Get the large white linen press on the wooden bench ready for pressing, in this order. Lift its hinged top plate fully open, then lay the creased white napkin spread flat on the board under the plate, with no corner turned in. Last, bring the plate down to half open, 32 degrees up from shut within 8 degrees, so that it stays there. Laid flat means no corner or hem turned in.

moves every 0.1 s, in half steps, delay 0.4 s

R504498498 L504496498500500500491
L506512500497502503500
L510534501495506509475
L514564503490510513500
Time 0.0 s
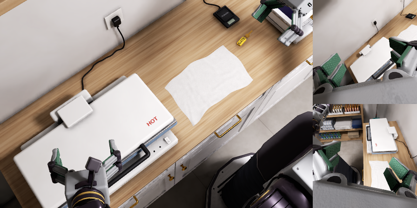C568 R572709391438562451459528587112e673749430 L450687296476557579597513520112e497742213

L517586502486514517478
L517600502483516520500
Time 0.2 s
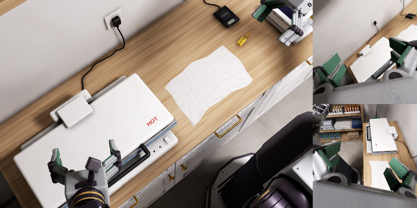C568 R572709391438562451459528587112e673749430 L451688296476557578597514519104e497742213

L518604504482516522473
L518604504482516522500e531576496
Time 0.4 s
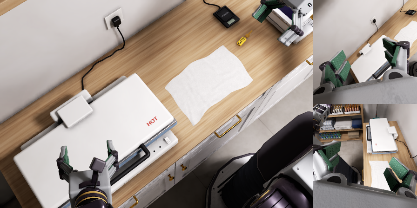C568 R572709391438562451459528587112e673749430 L452695297476559577597520515087e498748214

L520604502482516522484e538572495
L520604502482516522500e542570496
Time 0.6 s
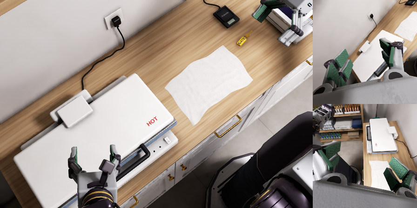C568 R572709391438562451459528587112e673749430 L453707297476561575596528508069e500758214

L520604502482516522500e547566495
L518604504482516522500
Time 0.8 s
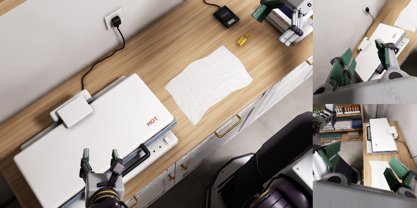C568 R572709391438562451459528587112e673749430 L455719298475564573593536500052e503767214

L517604502482516522500
L517602502482516522500
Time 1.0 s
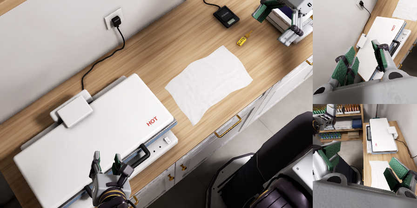C568 R572709391438562451459528587112e673749430 L456731298473566570589544492045e508775214

L520604502482518522500
L518604504482516522500
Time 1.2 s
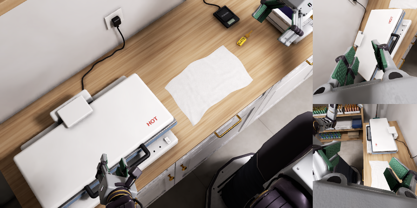C568 R572709391438562451459528587112e673749430 L458743299472569567585551484045e514783213

L518602504483516520500
L518602504483516520500
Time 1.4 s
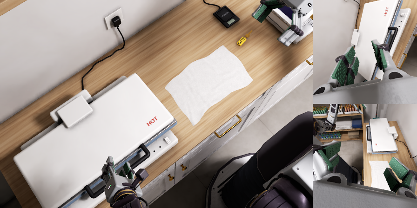C568 R572709391438562451459528587112e673749430 L459754299470571564579556475045e521789212

L517604502484516523500
L517602502484516523500
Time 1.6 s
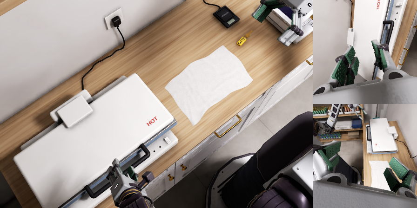C568 R572709391438562451459528587112e673749430 L461766300468572561572561467045e530794210

L517598502483516520500
L516582501486512517500
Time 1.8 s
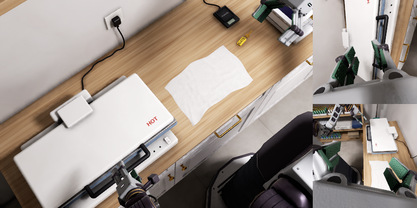C568 R572709391438562451459528587112e673749430 L463778300466573559565564458045e538797208

L513562501490508513500
L508534500495506509500
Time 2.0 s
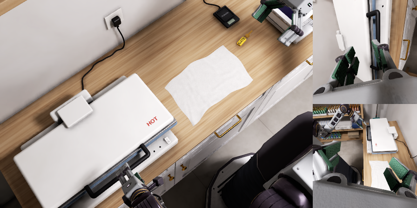C568 R572709391438562451459528587112e673749430 L464790301463574556556566450045e547798206

L506512500
hold
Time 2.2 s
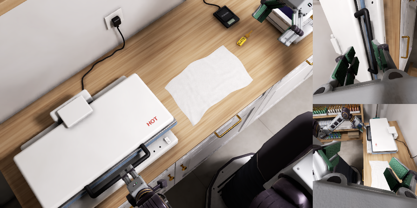C568 R572709391438562451459528587112e673749430 L466800301461574554549567444045e553798204

hold
hold
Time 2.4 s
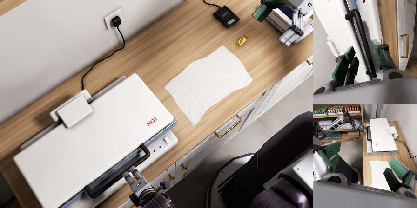C568 R572709391438562451459528587112e673749430 L467805301459574553545567441045e556798203

hold
hold
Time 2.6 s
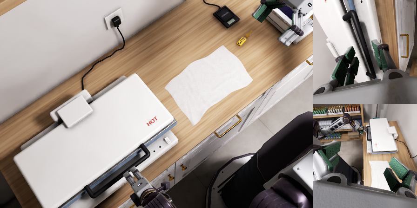C568 R572709391438562451459528587112e673749430 L467805301459574553545567441045e556798203

L503492497
hold
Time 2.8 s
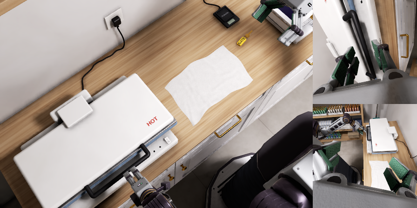C568 R572709391438562451459528587112e673749430 L467805301459574553545567441045e556798203

hold
hold
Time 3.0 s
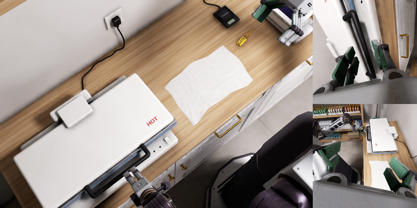C568 R572709391438562451459528587112e673749430 L467805301459574553545567441045e556798203

L493512510
L484528523500500500497
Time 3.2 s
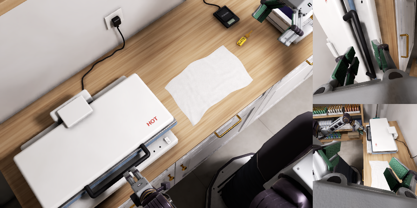C568 R572709391438562451459528587112e673749430 L467804301459574553545567441045e556798203

L477542530
L472546532
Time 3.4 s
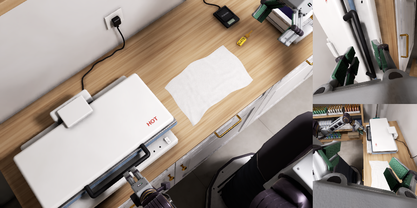C568 R572709391438562451459528587112e673749430 L467804301459574553545567441045e556798202

L474542530
L481532526
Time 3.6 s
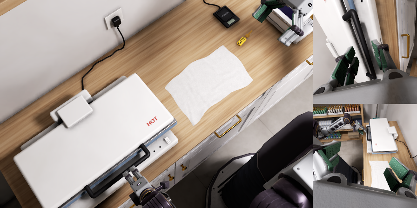C568 R572709391438562451459528587112e673749430 L465808303459574553545567441043e554798203

L492516514
hold
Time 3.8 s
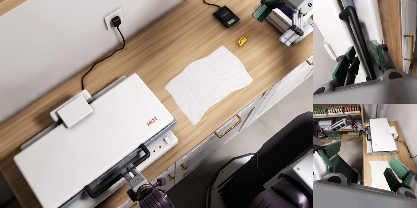C568 R572709391438562451459528587112e673749430 L461813307460574553545567441042e550799205

hold
L503496497500500500472
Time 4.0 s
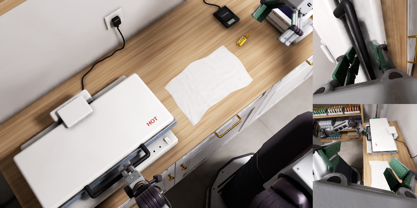C568 R572709391438562451459528587112e673749430 L459817310460574553545567441042e548800207

hold
hold
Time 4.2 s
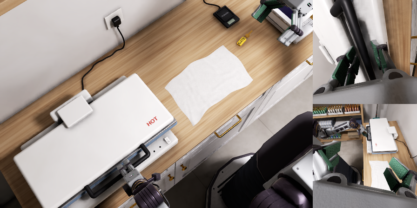C568 R572709391438562451459528587112e673749430 L458818311459574553545567441042e547800207

hold
L504494498
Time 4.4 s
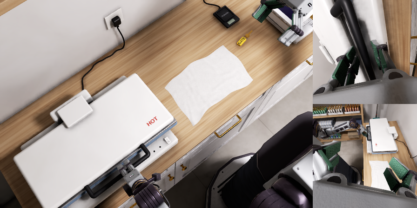C568 R572709391438562451459528587112e673749430 L459818310459574553545567441041e547800207

L504478498e494502506
R504496498 L504456498
